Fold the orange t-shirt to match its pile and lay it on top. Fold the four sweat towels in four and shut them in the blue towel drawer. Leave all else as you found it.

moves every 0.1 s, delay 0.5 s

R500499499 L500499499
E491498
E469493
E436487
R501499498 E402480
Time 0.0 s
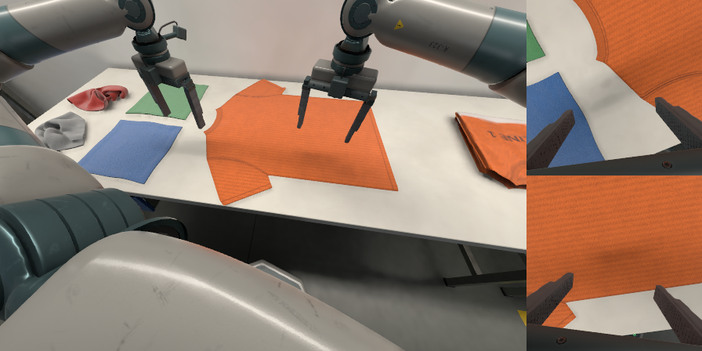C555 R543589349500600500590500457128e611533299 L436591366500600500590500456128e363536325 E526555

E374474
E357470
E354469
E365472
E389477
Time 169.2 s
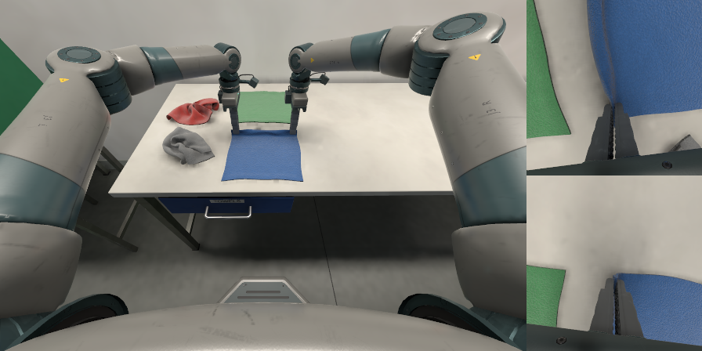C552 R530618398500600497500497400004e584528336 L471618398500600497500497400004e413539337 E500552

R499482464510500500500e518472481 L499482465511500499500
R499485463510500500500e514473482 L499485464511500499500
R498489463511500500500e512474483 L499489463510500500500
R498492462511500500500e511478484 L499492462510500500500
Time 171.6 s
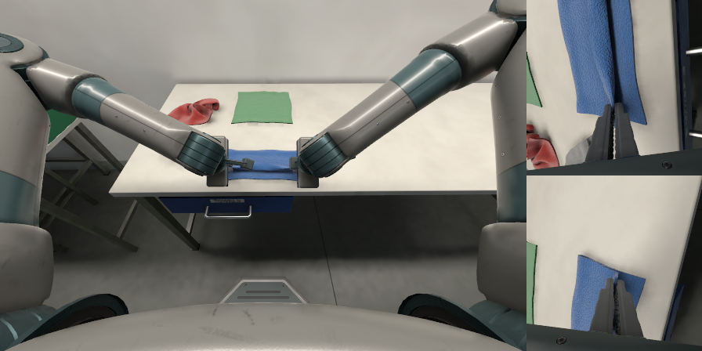C552 R528619349500582557501557418004e595517330 L470619349500582557501557418004e393534330 E500552

hold
hold
R501499499500500500500
hold
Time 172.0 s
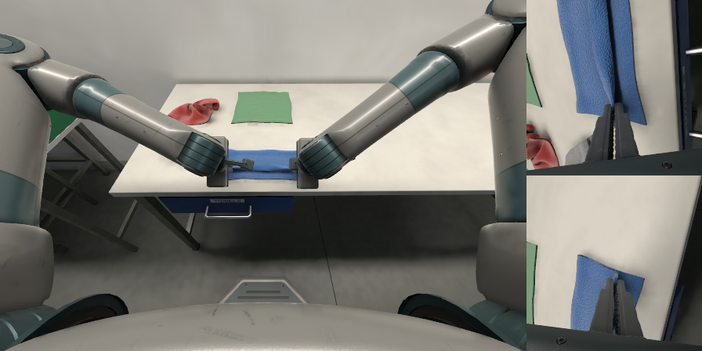C552 R528620349500582557501557418004e595517330 L470620350500582557501557418004e393535330 E500552

hold
hold
R500500498499500500500 L501499497499500500500
R500500495497500500500 L501499495497500500500
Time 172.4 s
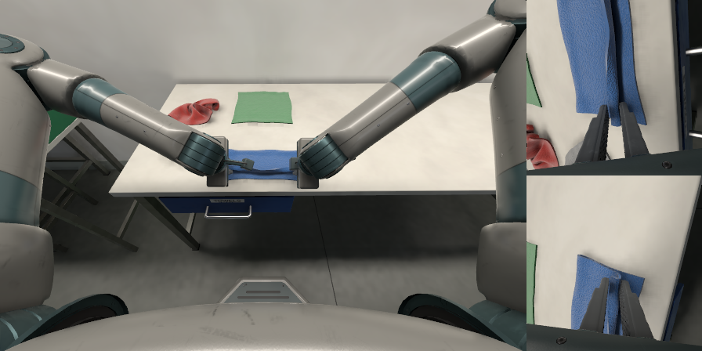C552 R528619349500582557500557418018e596517330 L470620350500582557501557418018e393534330 E500552

R500500492494500500500 L500500492495500500500
R500500490492500500500 L500500490493500500500
R500501488491500500500 L500501488491500500500
R500501486490500500500 L500500487489500500500
R500501485489500500500e504492495 L500501486488500500500
R500500485488500500500e504490494 L500500485488500500500
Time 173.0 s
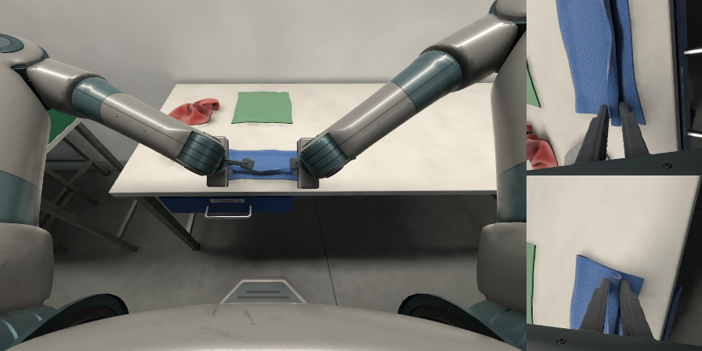C552 R528620348500583555500555417018e596517329 L470620349500584555501555416018e393534329 E500552

R500500485488500500500e504490494 L500500485488500500500
R500500485488500500500 L500500484488500500500
R500500485488500500500 L501500485488500500500
R500500485488500500500 L501500485488500500500
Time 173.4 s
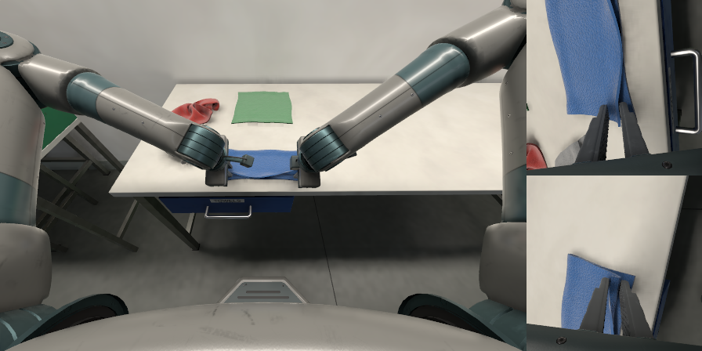C552 R528620344500589546500546411018e598515328 L469620345500589546501546411018e391532328 E500552

R500500485488500500500 L500500485488500500500
R500500485488500500500 L500500485489500500500
R500498485489500500500 L500498485490500500500
R500495486491500500500 L501495486492500500500
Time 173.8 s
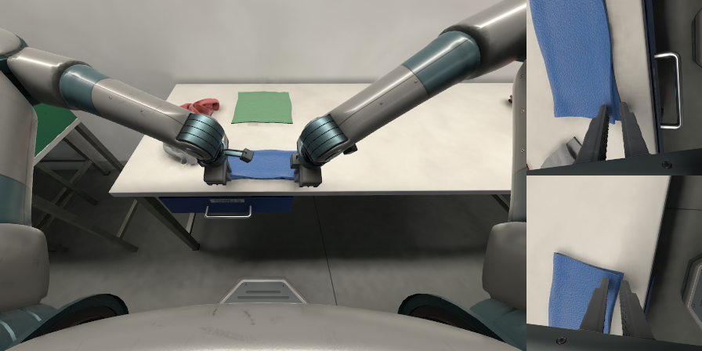C552 R529620340500594534500534406018e599511326 L470620341500594534500534406018e390531327 E500552

R500487488e503490494 L501487488494500500500
R500480489e503485491 L501480490
R500476491e503482490 L500476492
R500477493e504486491 L500477493
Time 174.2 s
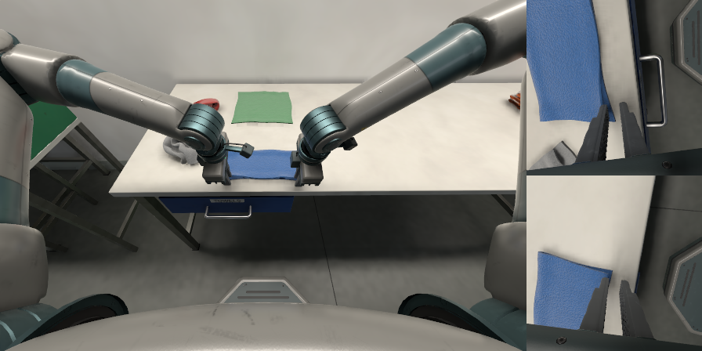C552 R529621335500598522500522402018e601511325 L470621336500597522500522403018e389530327 E500552

R500484496e503490494 L500484495
Re502495497
L500497499500500500500
hold
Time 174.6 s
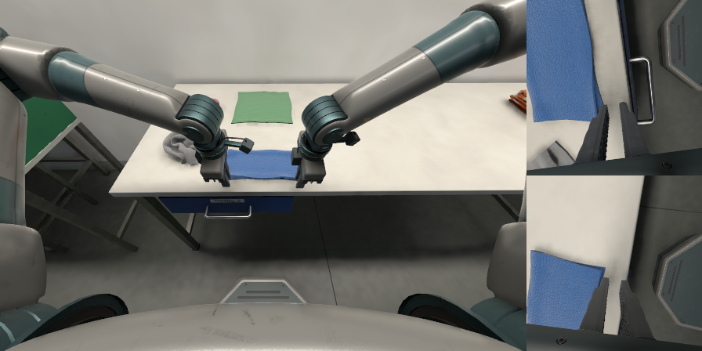C552 R528616332500598518500518402018e602507323 L470616333500598517500517402018e388527325 E500552

L500499499
hold
R501498499
R505496501499499500500 L502496501500497499500
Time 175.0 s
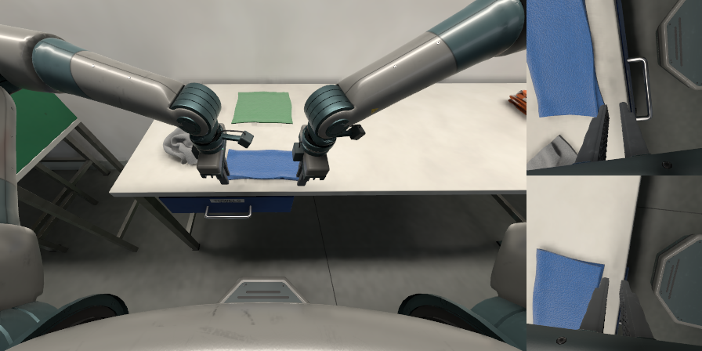C552 R529612331500598517500517402018e602504321 L470612332500599517500517401018e388524325 E500552

R510492503498498500500 L505493503499493499500
R518487506497497500500 L509489506499489498500
R525483508496496500500 L513486508498485498500
R531480510495494500500 L517484510498482498500
R535478511494494500500e538502475 L520483512498479497500
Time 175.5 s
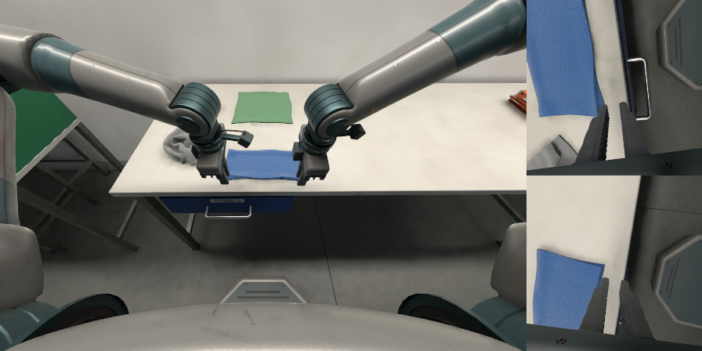C552 R529612331500599517500517401018e602504321 L470612332500599517501517401018e388524325 E500552

R537478511493493499500e536504476 L522484512498478497500
R539479511493493499500e534504476 L523485513498477497500
R539480510493493499500e532506477 L524487513498477497500
R540481510493493499500 L524489512498477497500
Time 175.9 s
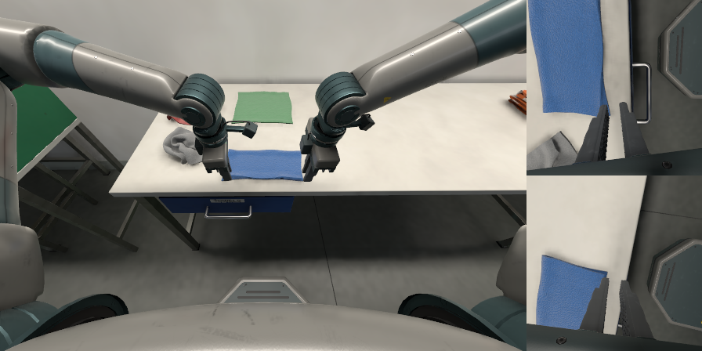C552 R535608334500599513504513401018e611504316 L473609335500599515515515402018e391522326 E500552

R540483510494493499500 L525493512498477497500
R541485509496493499500 L526495512498477498504e528496509
R541486509498492499500 L527498512499477499500e532495510
R542487509499492499500 L528499512499477500503e536495510
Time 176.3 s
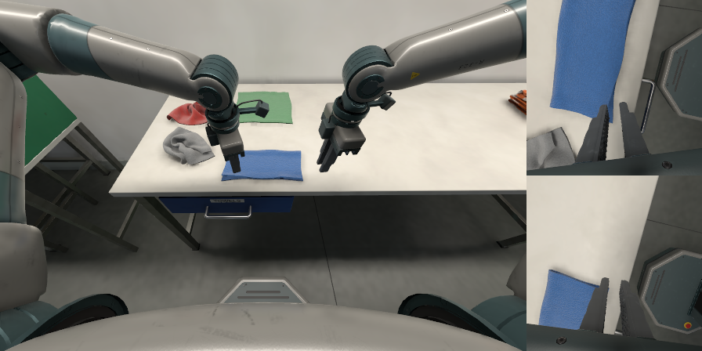C552 R547601338499600506512506401018e623505308 L480604339499599513539512409018e398520328 E500552

R542487509500492499500 L529499512500477501500
R542488509500492499500 L530500512500477501503
R543488509500492500500e521510478 L532500512500477501500
R543489508500492499500 L533501511500477501503
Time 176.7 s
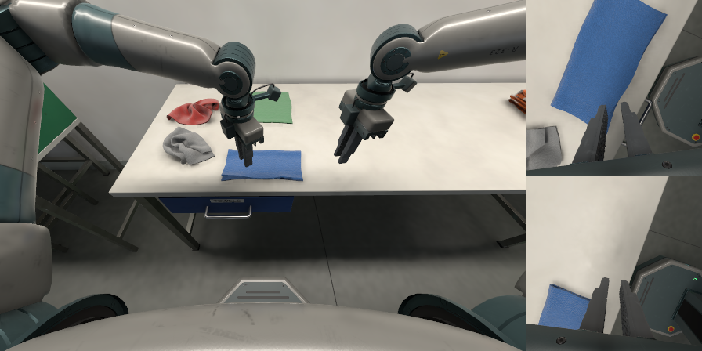C552 R560596341499600500520500402018e632508300 L488602343498599510560509421022e406518331 E500552

R544489508500492499500 L534502511499477502500
R544490507500492499500 L535504511500477502503
R545490507500492499500 L536505511500477502500
R545491507500492500500 L538506511500477501503
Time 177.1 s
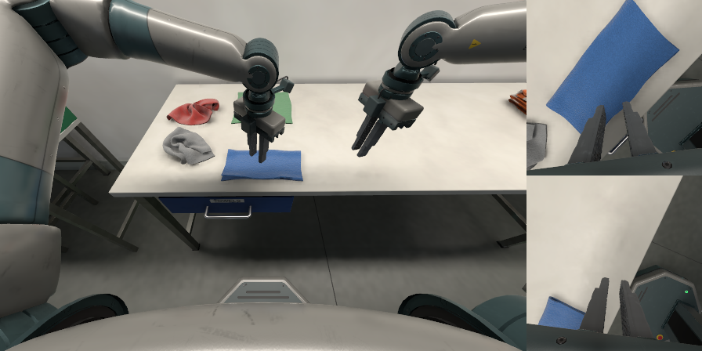C552 R573593344500600500528500404018e640512293 L497602347495599509578510438028e418516334 E500552

R545492506500492500500e514511482 L539508510500477501500e550507503
R545493505500492499500 L540509510500477501500
R543494505500492499500 L539510509500479501500
R540495504501493499500 L537510508500480501503
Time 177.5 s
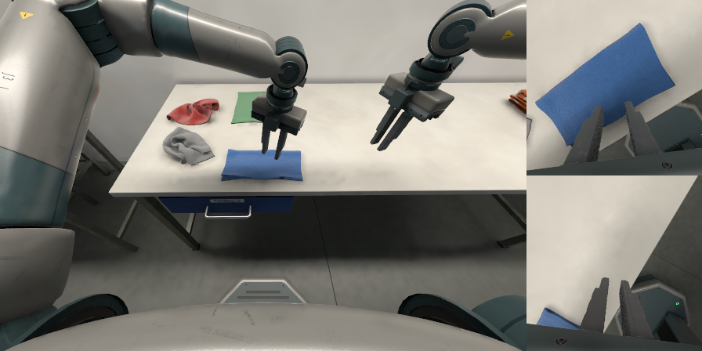C552 R587590347500600500537500407018e646515286 L508604351490599506591511460034e432517336 E500552

R534497503500494499500 L531509507500483501500
R527498502 L524508505500487501500
R517498501500497499500 L515505503500492500500
hold
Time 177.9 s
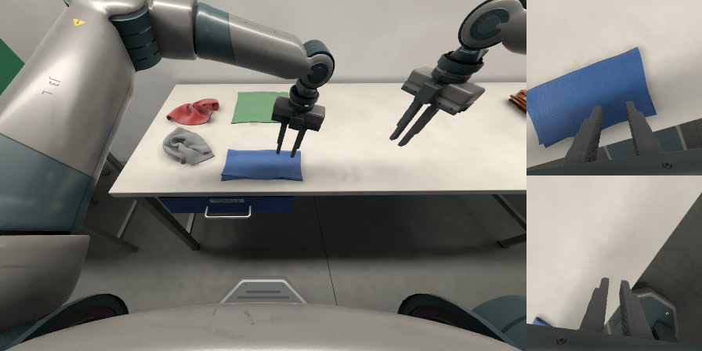C552 R601588349499600500545500411018e650519280 L521606354487599502598513483037e447520337 E500552

L502500500
hold
hold
hold
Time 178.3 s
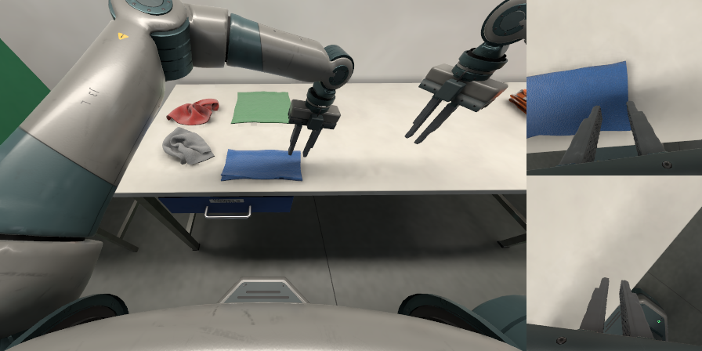C552 R610587350500600500550500413018e653522277 L529609356486599500599514499040e458523336 E500552

hold
hold
R498499499 L498499499
hold
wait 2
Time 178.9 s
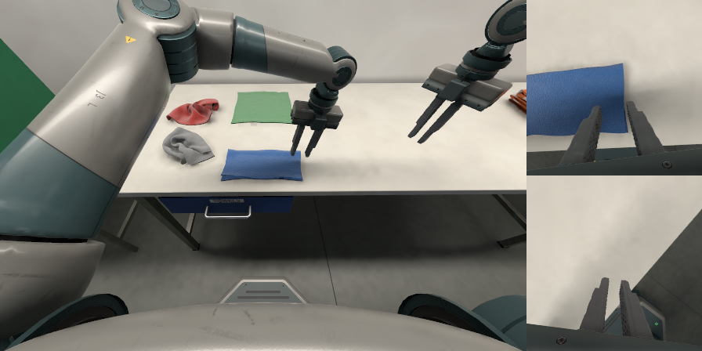C552 R611587350500600500550500414018e653522276 L530610357486599500599514500040e458524336 E500552

L498502499
L497506498
L496513497
L496518496
L496521496e502512503
L497522497e503511502
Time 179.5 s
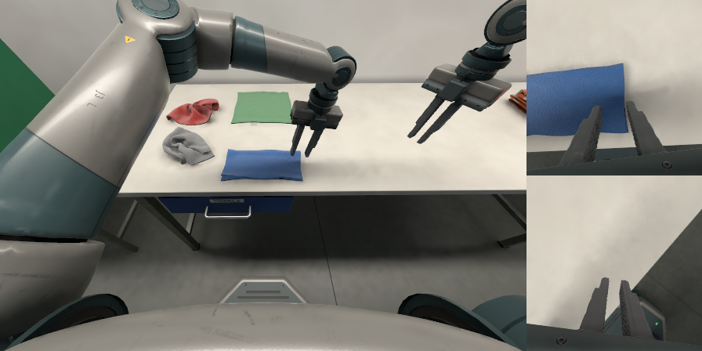C552 R611587350500600500550500414018e653522276 L530610357486599500599514500040e458524336 E500552

L498522498
L499522499
L499519499
L499515499
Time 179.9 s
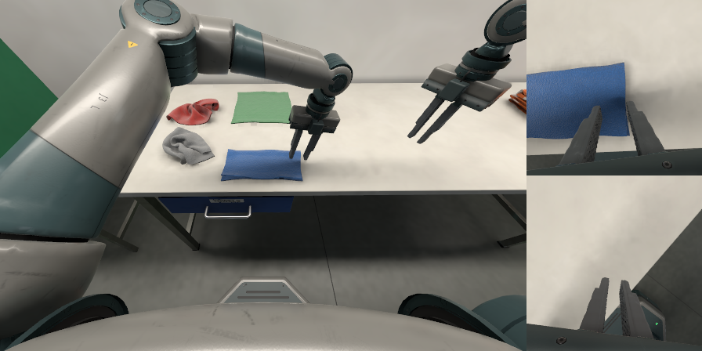C552 R611587350500600500550500414018e653522276 L529615356486599500599514500040e458526337 E500552

L499509499
L499505499500500500503
L498505499500500500503
R499499500
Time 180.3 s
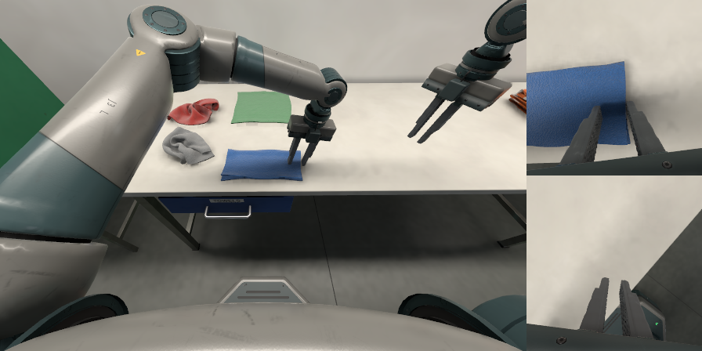C552 R611587350500600500550500414018e653522276 L529622356486599500599514500040e458530338 E500552

L498505499500500501497
hold
L498504499
hold
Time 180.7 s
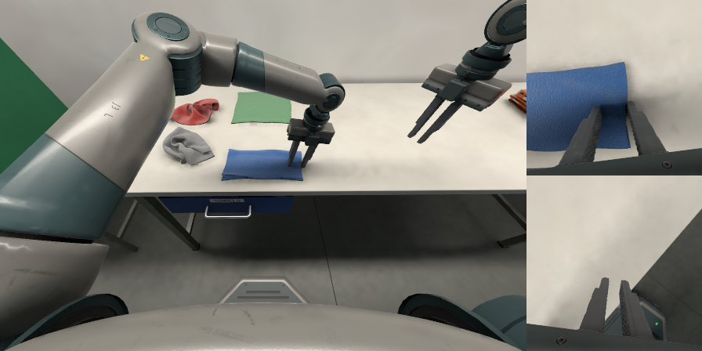C552 R611587351500600500550500414018e653522277 L529623356487599500599513500042e458530338 E500552

hold
L497504499499500501497
L495505499499500502490
L494505499
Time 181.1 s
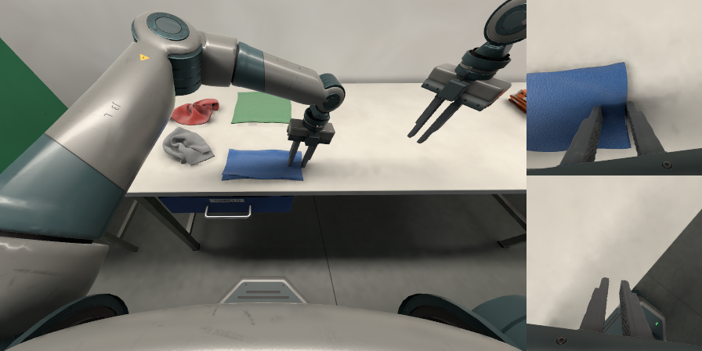C552 R611587351500600500550500414018e653522277 L529623356487599501599513500039e458530338 E500552

L493504499500499503496
L493504499
L493504499500500503495
L493504498500500503500
L494504498500500503494
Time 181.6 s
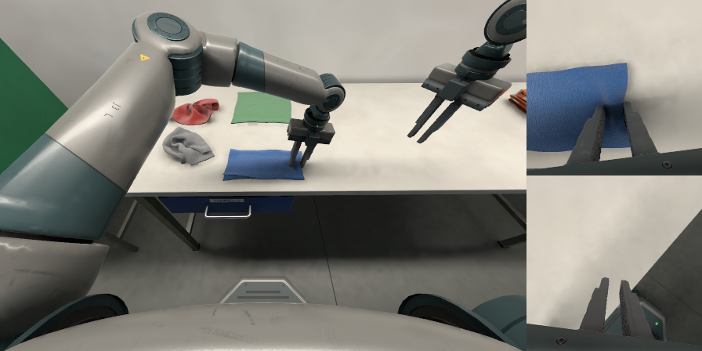C552 R611587351500600500550500414018e653522277 L529623356486599500599514500029e458530338 E500552

L494503498
L494503499499500502492
L494503499499500502492
L494504499499500502494
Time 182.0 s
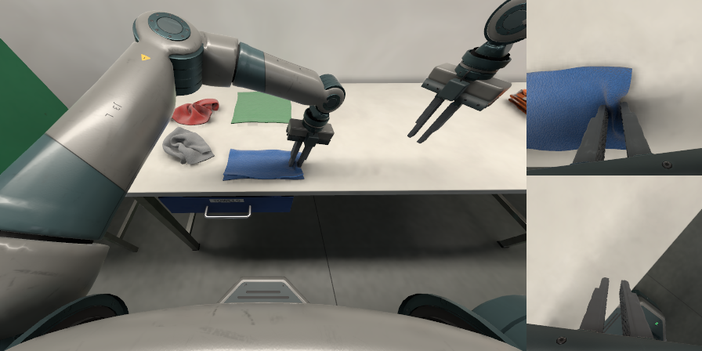C552 R611587351500600500550500414018e653522277 L527623356484599500599516500021e459530338 E500552

L495504499500500502494
L496504499500500501495
L497504499500500501495
L497504498500500500495
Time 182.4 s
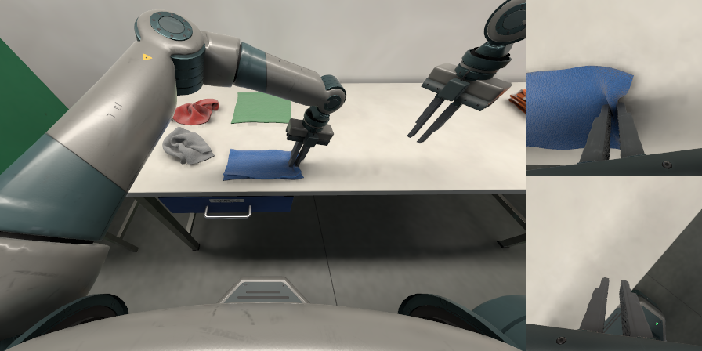C552 R611587351500600500550500414018e653522277 L526623356481598500598519500011e460530338 E500552

hold
hold
hold
hold
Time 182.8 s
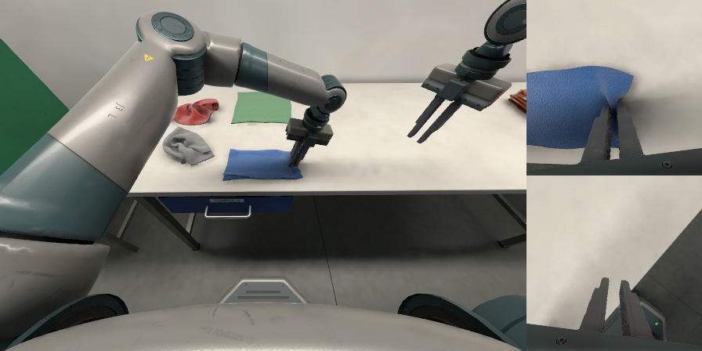C552 R611587351500600500550500414018e653522277 L525623356479598500598521500010e460530338 E500552

hold
L496500499500500498500
L495494499500500496500
L492487499500500493500
L490481500500500491500
L486476500500500489500e461486502
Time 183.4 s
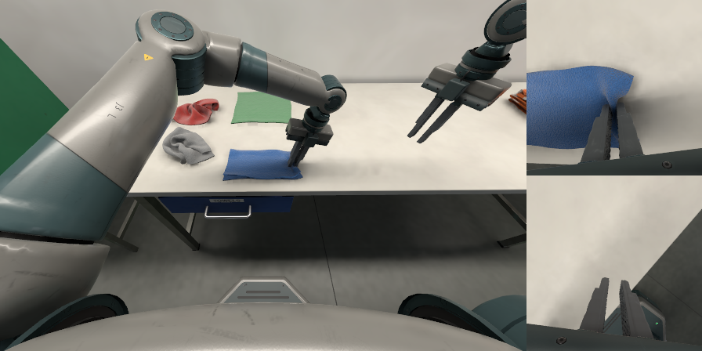C552 R611587351500600500550500414018e653522277 L525623356479598500598521500010e460530338 E500552

L483472500500500488500
L480471499500500486500
L476472499499500486500
L472474499499500486500
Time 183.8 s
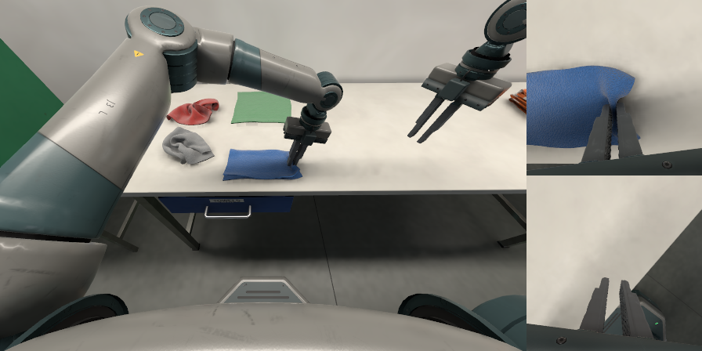C552 R611587350500600500550500414018e653522277 L524620356485599500599515500009e454528338 E500552

L470476499499500486500
L468479499500500486500
L467482499500500486500
L466486500500500486500e437507487
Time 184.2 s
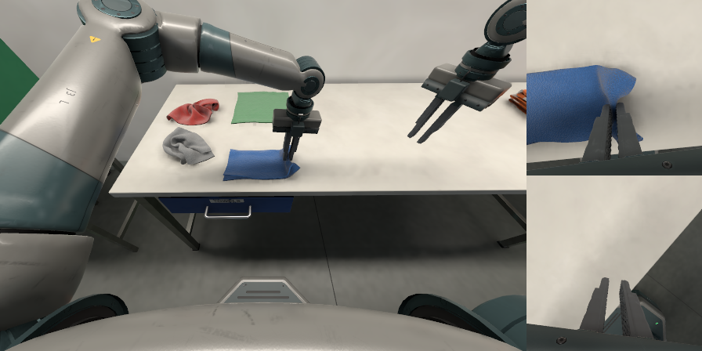C552 R611587350500600500550500414018e653522277 L518612356499600501600501500009e438524338 E500552

L465489500500500486500
L464493499500500486500
L464496499500500486500
L464500499499500486500
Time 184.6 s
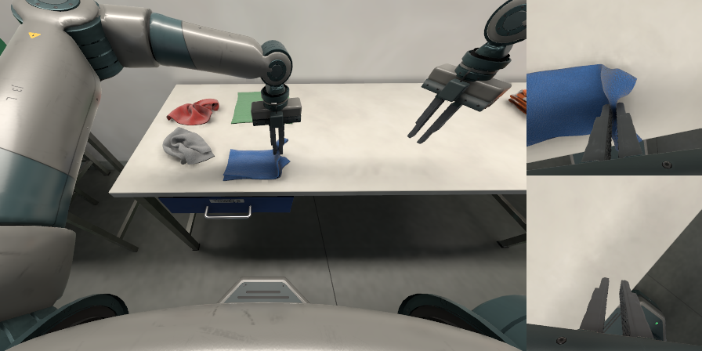C552 R611587350500600500550500414018e653522276 L509606356513599501599487500009e418523336 E500552

L464502500499500486500
L466506499500500486500
L467510500500500485500
L469513499500500485500
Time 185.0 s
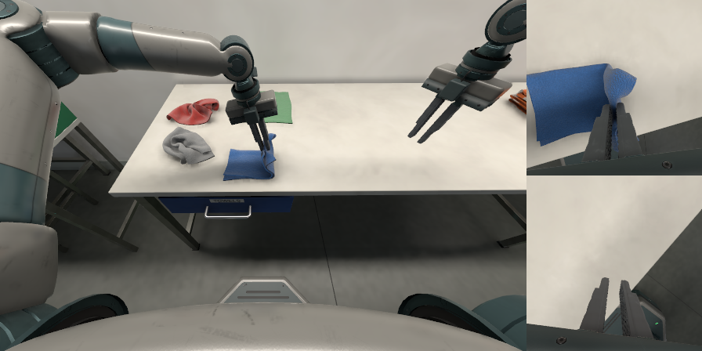C552 R611587350500600500550500414018e653522276 L498603356528596501596472500009e399527331 E500552

L471516500500500485500e457534473
L474519499500500486500e461533473
L477521499500500486500e466533474
L481521499500500487500
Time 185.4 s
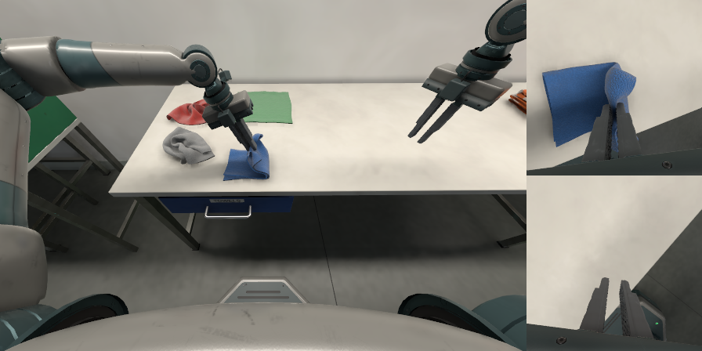C552 R611587350500600500550500414018e654522276 L488604356542591500591458500008e381535323 E500552

L484521500500500488500
L488518500500499490500
L491515499500499492500
L495509499
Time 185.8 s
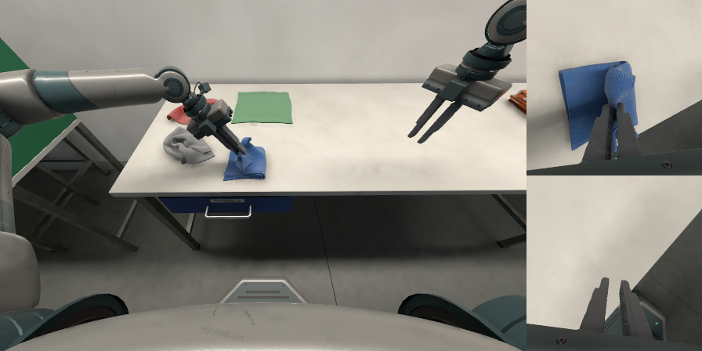C552 R611587350500600500550500414018e654522276 L480610356556583500583444500008e368546315 E500552

L497505499501500497500
hold
hold
hold
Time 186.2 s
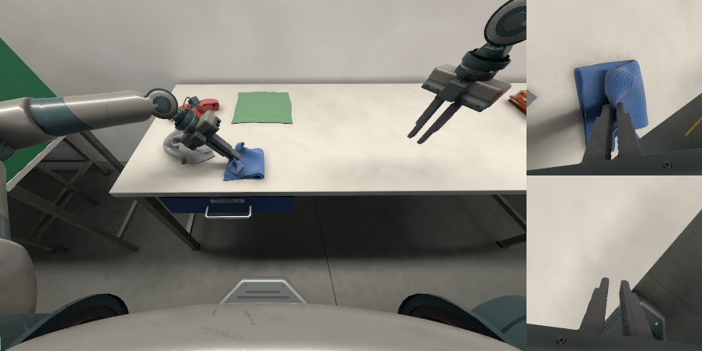C552 R611587350500600500550500414018e654522276 L476617357565576500576435501008e362555309 E500552

hold
L495500499500500498500
L491501499500500496500
L490501499
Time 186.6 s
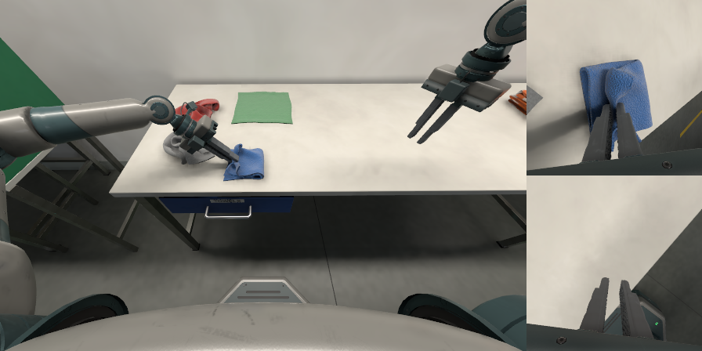C552 R611587350500600500550500414018e654522277 L475618357567574501574433500008e361557308 E500552

L493500499500500497500
hold
hold
L500499499
hold
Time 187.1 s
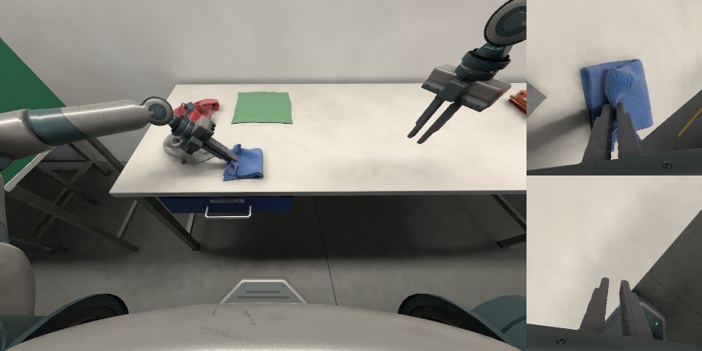C552 R611587350500600500550500414018e654522277 L473618357569572500572431500008e359558306 E500552

hold
hold
L500499499500500500514
hold
hold
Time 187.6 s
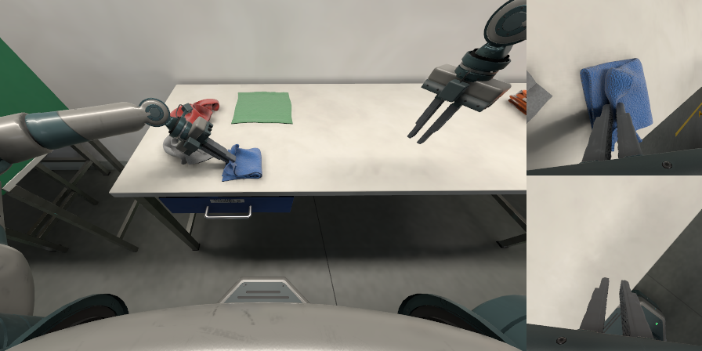C552 R611587350500600500550500414018e654522277 L473618357569572501572431500008e358559305 E500552

hold
hold
hold
hold
hold
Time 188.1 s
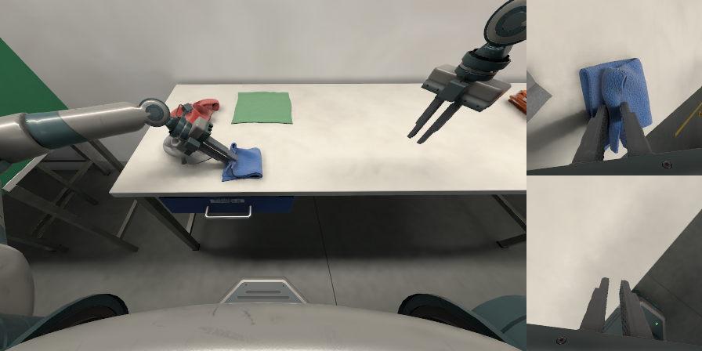C552 R611587350500600500550500414018e654522277 L473618357569572500572431500022e358559305 E500552

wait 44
L498500499500500501500
L496500499500500503500
L493500499500500506500
L491499499500500508500
L490499499500500510500
L489500499500500512500
L488500499500500513500
L487500499500500513500
L487499500500500512500e509481509
L486500500500500512500
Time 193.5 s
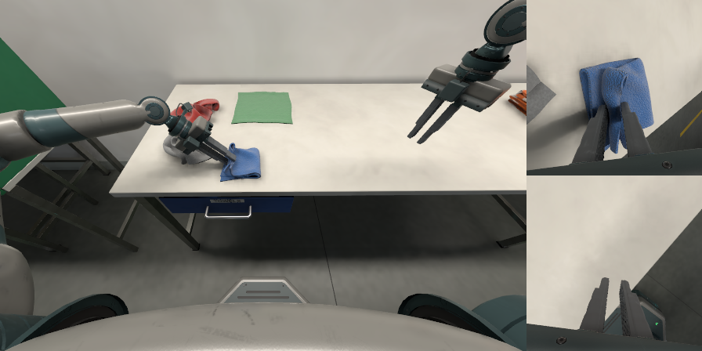C552 R611587350500600500550500414018e654522277 L471618357565576500576435500022e359556306 E500552

L486499500500500513500
L486500499500500513500
L486500499500500513500
L486501499500500513500
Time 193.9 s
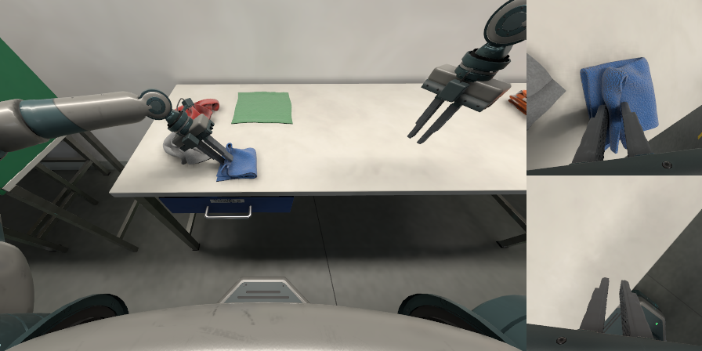C552 R611587350500600500550500414018e654522277 L467619357554584500584446501022e361551308 E500552

L486500499500500513500
L487499499500500512500
L489497499500500510500
L490492499500500507500
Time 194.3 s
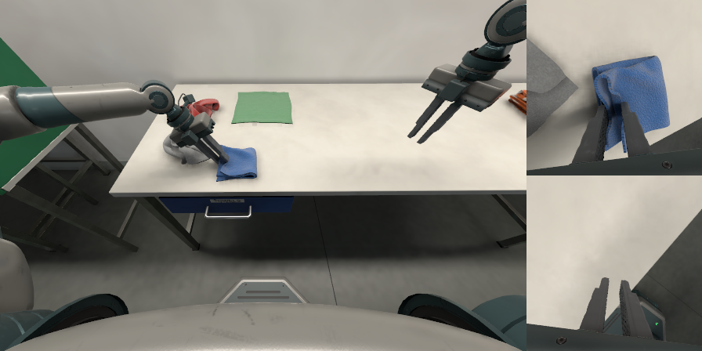C552 R611587350500600500550500414018e654522277 L463619357543590500590457501022e364545310 E500552

L492483499
L493474499
L494466499
L495463499
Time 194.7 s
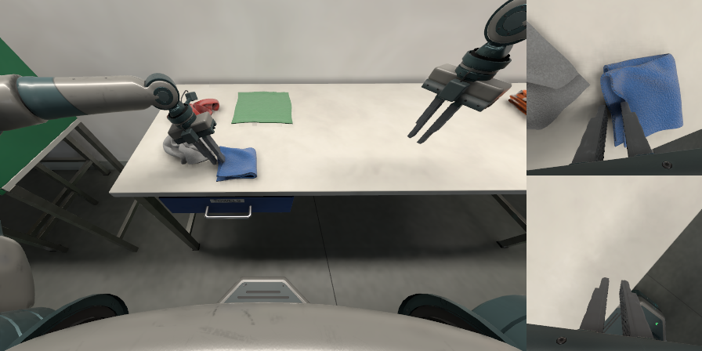C552 R611587350500600500550500414018e654522277 L459619357530595500595470501022e366541313 E500552

L496466499e500483496
L497471499
L498481499
hold
